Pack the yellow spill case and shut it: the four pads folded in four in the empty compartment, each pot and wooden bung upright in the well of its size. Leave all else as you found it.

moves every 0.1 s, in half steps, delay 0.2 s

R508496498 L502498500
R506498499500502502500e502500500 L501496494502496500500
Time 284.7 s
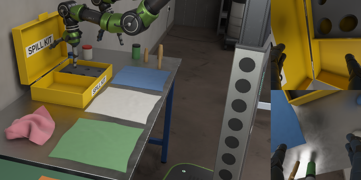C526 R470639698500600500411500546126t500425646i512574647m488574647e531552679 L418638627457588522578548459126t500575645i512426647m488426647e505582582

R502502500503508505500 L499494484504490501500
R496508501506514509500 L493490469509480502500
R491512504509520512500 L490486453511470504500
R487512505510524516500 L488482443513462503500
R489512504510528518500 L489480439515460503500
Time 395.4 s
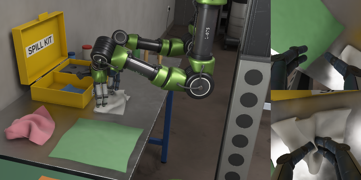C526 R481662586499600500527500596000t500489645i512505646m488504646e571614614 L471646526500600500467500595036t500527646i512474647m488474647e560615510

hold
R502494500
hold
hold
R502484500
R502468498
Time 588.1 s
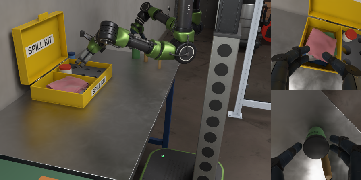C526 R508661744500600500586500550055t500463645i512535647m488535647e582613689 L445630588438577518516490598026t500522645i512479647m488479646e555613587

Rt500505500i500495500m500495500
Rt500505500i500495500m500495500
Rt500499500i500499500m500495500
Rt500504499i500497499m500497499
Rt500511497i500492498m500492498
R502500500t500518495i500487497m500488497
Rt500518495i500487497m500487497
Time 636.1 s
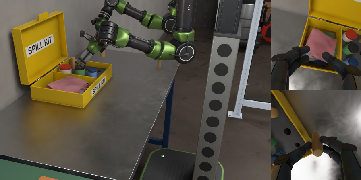C526 R455641677500600500559499581015t500484645i512516647m488516646e550608692 L445630588438577518516490598026t500522645i512479647m488479646e555613587

R439512433
R449520439500496502500
R456526448500496502500
R470532461
R483534475
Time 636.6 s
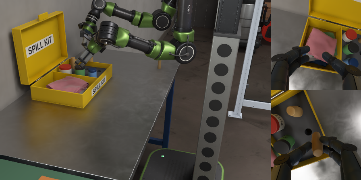C526 R443645664500600501556499583015t500484645i512516647m488516646e538603687 L445630588438577518516490598026t500522645i512479647m488479646e556613587

R493530487
R499524494
R500514498
hold
hold
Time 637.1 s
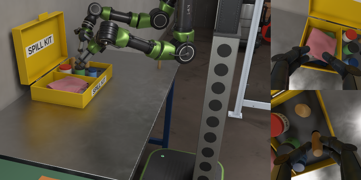C526 R441650661500600501556500583015t500484645i512516647m488516646e536602686 L445630588438577518516490598026t500522645i512479647m488479646e556613587

hold
R504500499t500509497i500490497m500491497
R504502497t500507497i500491497m500493497
R504506497
R502510500i500492497
R502512502
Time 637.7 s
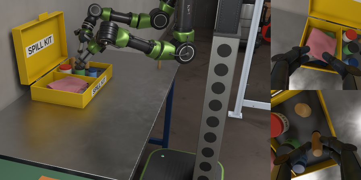C526 R441651661500600500556500583015t500483645i512516647m488516646e536602686 L445630588438577518516490598026t500522645i512479647m488479646e556613587

R502514502
R502514502
R502514502
R502518502
R502522500
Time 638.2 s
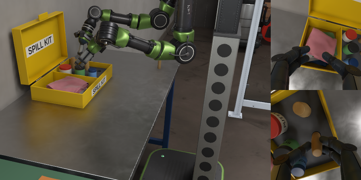C526 R440654661500600500556500583015t500483645i512516647m488516646e536602686 L445630588438577518516490598026t500522645i512479647m488479646e556613587

R502526500
R502528500
R502528502
R502528502
R502520502
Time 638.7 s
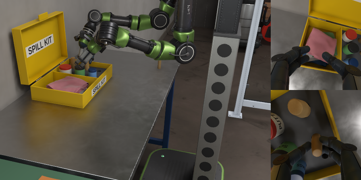C526 R440660661500600500556500583015t500483645i512516647m488516646e536602686 L445630588438577518516490598026t500522645i512479647m488479646e556613587

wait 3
Rt500506498i500494498m500495498
Rt500502500i500498500m500498500
Rt500499500i500501500m500501500
Rt500498500i500502500m500502500
Rt500497500i500504500m500503500
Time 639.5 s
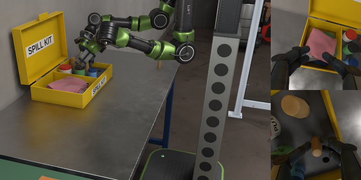C526 R440662661499600500556500583019t500481645i512517647m488517646e536602686 L445630588438577518516490598026t500522645i512479647m488479646e556613587

Rt500496500i500504500m500504500
R502500502
Ri500503500
Rt500498500m500502500
hold
hold
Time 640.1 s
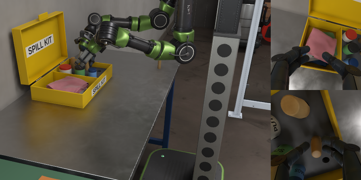C526 R440662661499600500556500583028t500477645i512522647m488522646e536602686 L445630588438577518516490598026t500522645i512479647m488479646e556613587

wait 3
R502490500
R502482500
R502470500
R504460501
R507450503500502500500
R514444507500504500500
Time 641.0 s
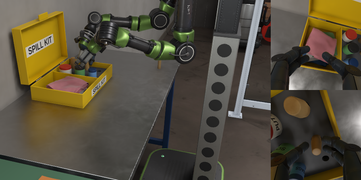C526 R440659661499600500556500583029t500476645i512522647m488522646e537602686 L445630588438577518516490598026t500522645i512479647m488479646e556613587

R534444517500508500500
R557448531500512500500
R583462544500520500500
R601478555500528498500
R613492560500534498500
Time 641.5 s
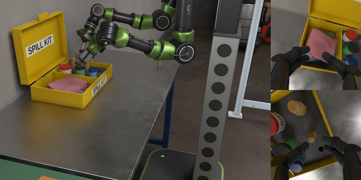C526 R446649664499600500560500580029t500476645i512522647m488522646e545606688 L445630587438577518516490598026t500522645i512479647m488479646e556613587

R615498564500538498500
R618500565500538500500
R617500563500538500500
R619500563500538500500
R619500563500538498500
